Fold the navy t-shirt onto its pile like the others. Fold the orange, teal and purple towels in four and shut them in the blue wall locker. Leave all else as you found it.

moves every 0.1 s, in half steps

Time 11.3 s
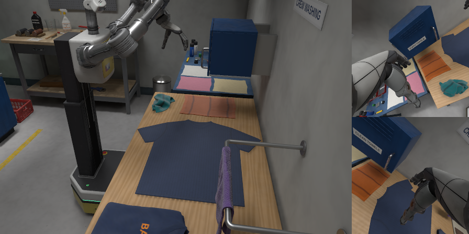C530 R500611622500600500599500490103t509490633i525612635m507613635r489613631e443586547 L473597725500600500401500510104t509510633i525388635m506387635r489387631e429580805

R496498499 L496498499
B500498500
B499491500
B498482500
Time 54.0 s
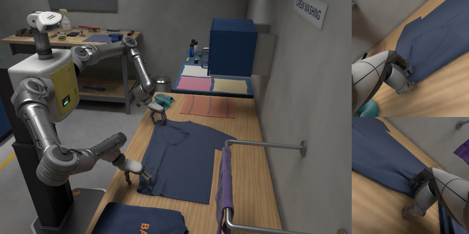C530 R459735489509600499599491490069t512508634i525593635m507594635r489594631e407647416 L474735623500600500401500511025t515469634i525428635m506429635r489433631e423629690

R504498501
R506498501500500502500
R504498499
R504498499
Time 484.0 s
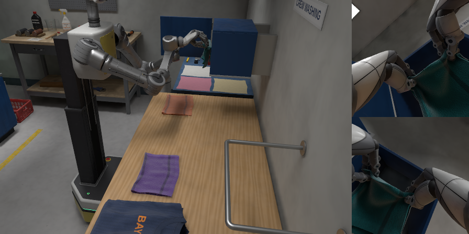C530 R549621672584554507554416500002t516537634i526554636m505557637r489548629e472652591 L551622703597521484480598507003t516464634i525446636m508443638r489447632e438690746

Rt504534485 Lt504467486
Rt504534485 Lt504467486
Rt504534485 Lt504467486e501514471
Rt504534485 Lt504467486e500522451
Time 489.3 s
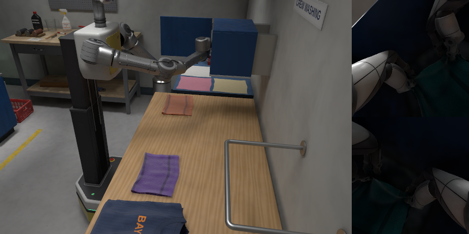C530 R600622669584554506554416500002t516537634i526554636m505556637r489548629e486635600 L602622700597522485479598507003t516464634i525446636m508443638r489447632e474682718

R539496491500500500500t504534485e505462528 L540498496t504467486
R527498492t504534485e505468522 L526498496t504467486
R515494491t504534485e505474514 L515496498500500502500t504467486
Rt504534484 Lt504467486
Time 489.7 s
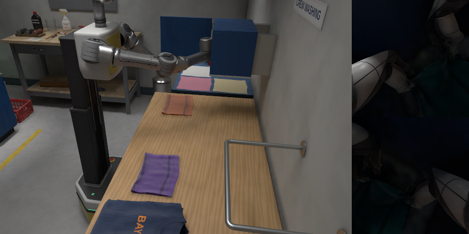C530 R606622669584554506554416500002t516537634i526554636m505556637r489548629e487629604 L608622700596522485478597507003t516464634i525446636m508443638r489447632e479678715

R498496493t504534485 Lt504467486
R498498493t504534485 Lt504467486
Rt504534485 Lt504467486
Rt504534485 Lt504467486
Rt504534485 Lt504467486
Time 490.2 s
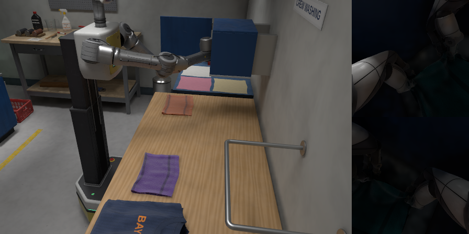C530 R606622669584554506554416500002t516537634i526554636m505556637r489548629e487628604 L608622700596523485478597507003t516464634i525446636m508443638r489447632e479678715

Rt504534485 Lt504467486
Rt504534485 Lt504467486
Rt504534485 Lt504467486
R496498493t504534485 Lt504467486
R494500492500500502500t504534485 L496500499t504467486
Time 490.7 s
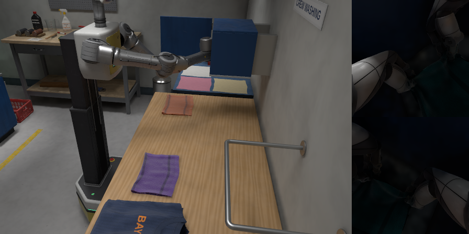C530 R606622669584554506554416500002t516537634i526554636m505556637r489548629e487628604 L608622700596523485478597507003t516464634i525446636m508443638r489447632e479678715

R491504494t504534485 L492504500t504467486
R489512495501500502500t504534485 L488512499501498502500t504467486
R483518494501502504500t504534484 L484518500501498504500t504467486
R479522495500502506500t504534484 L477522500500500506500t504467486
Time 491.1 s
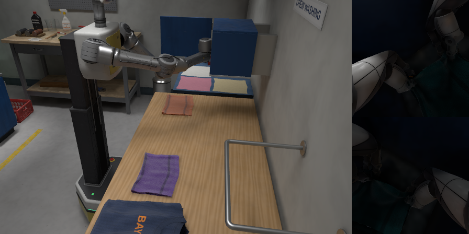C530 R604625669582556506557418500002t516537634i526554636m505556637r489548629e487630602 L605625700596525486476597507003t516464634i525446636m508443638r489447632e477680716

R474524496499500506500t504534484 L473522499500500506500t504467486
R470522495499500506500t504534484 L471522501502500507500t504467486
R468520494500500508500t504534484 L469520500502500507500t504467486
R468518496500500508500t504534485 L467518502502500507500t504467486
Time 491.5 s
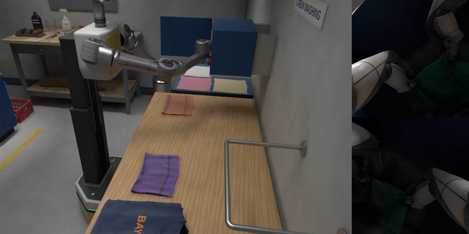C530 R598630669579561507561420501002t516537634i526554636m505556637r489548629e486635599 L600630700594530486471595508003t516464634i525446636m508443638r489448632e472683720

R468518496500500508500t504534485 L467516502500500506500t504467486
R466516496500500508500t504534485 L467518502500500508500t504467486
R466518496498502508500t504534485e497512489 L467518502502500509500t504467486
R468518496499502506500t504534485 L467520502502498507500t504467486
